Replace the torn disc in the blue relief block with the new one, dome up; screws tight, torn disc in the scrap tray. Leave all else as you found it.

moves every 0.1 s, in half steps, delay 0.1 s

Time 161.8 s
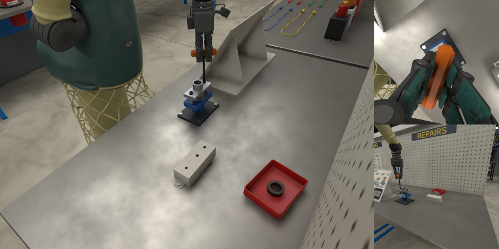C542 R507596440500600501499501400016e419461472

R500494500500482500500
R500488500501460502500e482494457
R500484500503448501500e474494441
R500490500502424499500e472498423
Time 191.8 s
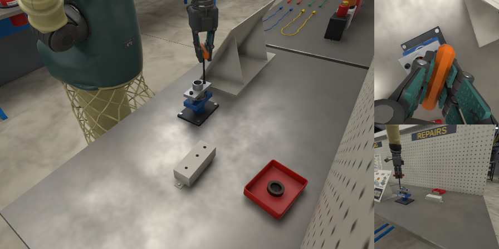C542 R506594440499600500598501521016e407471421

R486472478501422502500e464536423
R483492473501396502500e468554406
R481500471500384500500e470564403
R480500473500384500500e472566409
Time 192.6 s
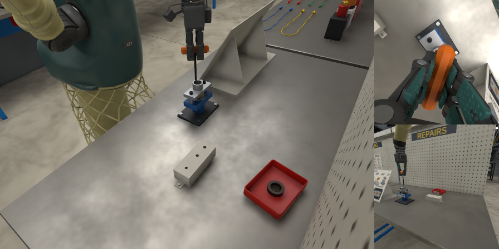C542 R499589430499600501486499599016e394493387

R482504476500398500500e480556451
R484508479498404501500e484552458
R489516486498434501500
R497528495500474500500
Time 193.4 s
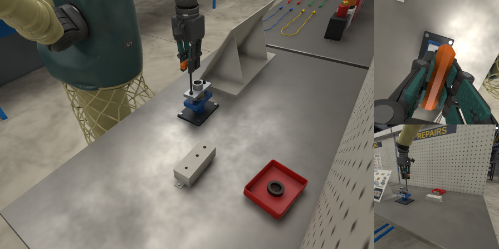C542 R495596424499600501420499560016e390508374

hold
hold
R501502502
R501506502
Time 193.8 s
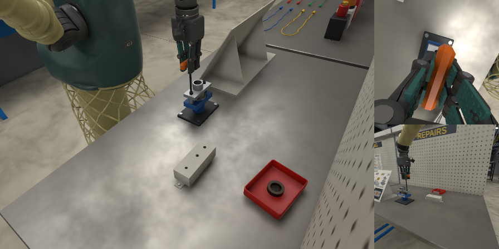C542 R495596424499600501420499560016e390508374

R501512502
R501514502
R500510500
hold
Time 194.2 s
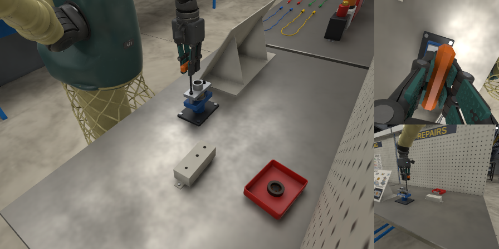C542 R495598425499600501420499560016e391508374

hold
R500506500500530500500e502494503
R501506502500562500500
R503506501500576500500e502470522
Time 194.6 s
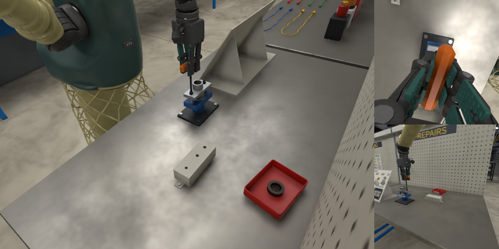C542 R495598424499600501429499571016e391508374

R503506501500582500500
R502506499500582500500e501468528
R502506499500582500500
R502506499500584500500e503464531
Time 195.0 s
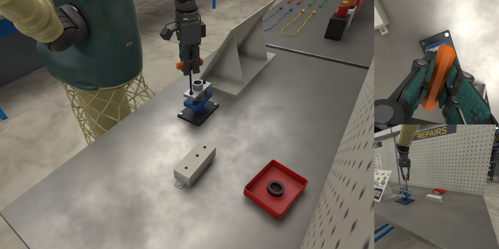C542 R495598424499600501480499598016e390501379

R502506499500582500500
R502506499500570500500
R502504499500552500500e505476523
R502500499500516500500
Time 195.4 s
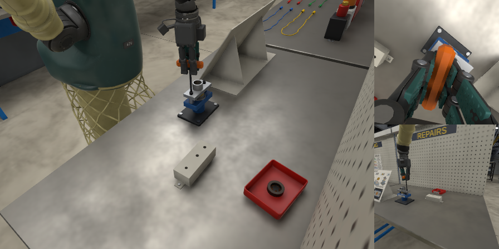C542 R495598424499600501532499595016e390493386

R502494499500482500500
R500488500500460500500e496520483
R500484500497448499500e493524478
R500490500499444498500e496526476
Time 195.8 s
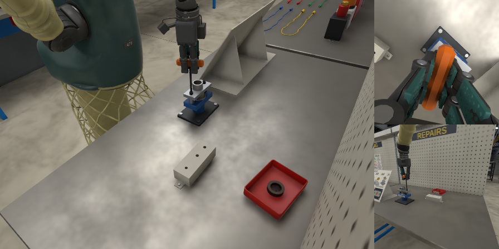C542 R495596424499600501516499599016e390494385

R501496502500440500500e499528477
R501498502501438502500
R501500502500438500500
R500500500500436500500e501530476
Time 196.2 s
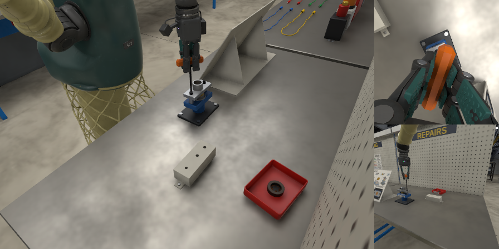C542 R495595424499600501471499596016e389500380

R499500503500436500500
R500502500500450500500
R501504502500468500500
R501504502500482500500e503514491
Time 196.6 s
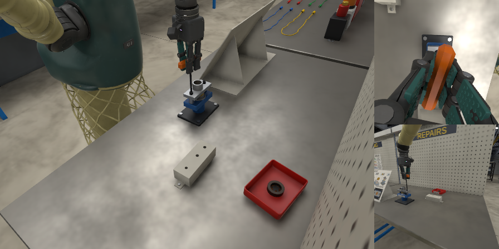C542 R495596424499600501435499576016e390505376

R501506502
R500512500
R498514501
R498514501
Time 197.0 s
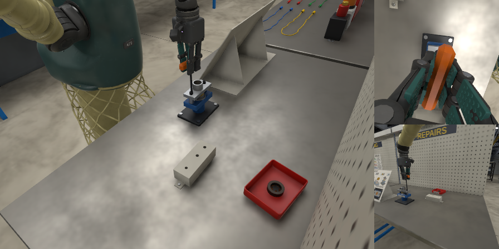C542 R495597424499600501431499572016e390507374

hold
R500514500
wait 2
R500504500
R500498500
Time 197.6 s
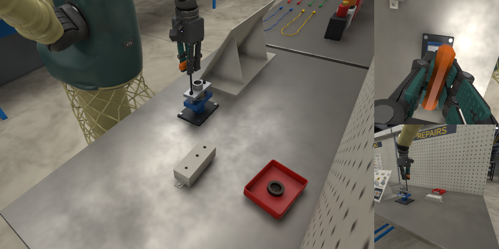C542 R495597424500600500431500572016e390507374

R498496501
R498498501
R501502502
R501506502
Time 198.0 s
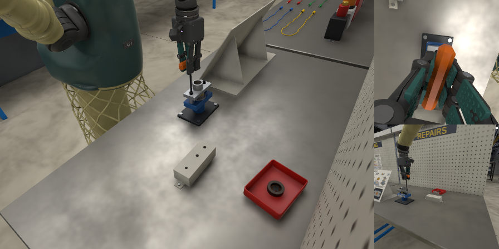C542 R495596424499600501431499573016e390507375

R501508502
R500512500
hold
hold
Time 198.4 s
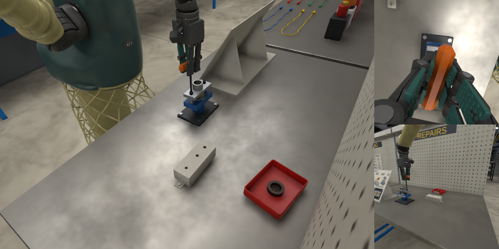C542 R495598425499600501431498573016e390507374

R503506501500532500500e504492507
R503506501500562500500
R503506501497574499500e502470522
R502506499500578500500
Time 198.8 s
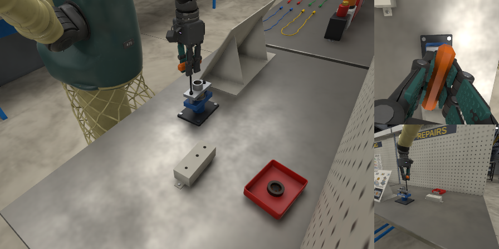C542 R495598424499600501448499585016e391505376

R502506499500586500500
R502506499500592500500e503456538
R502506499498588501500
R502504499498580501500e506464534
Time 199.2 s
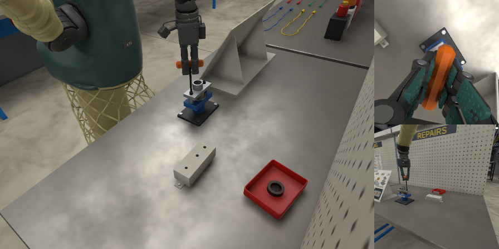C542 R495598424500600501505499600016e390497382

R502504499500572500500
R502504499500564500500
R502504499498556501500
R502504499498548501500e507476526
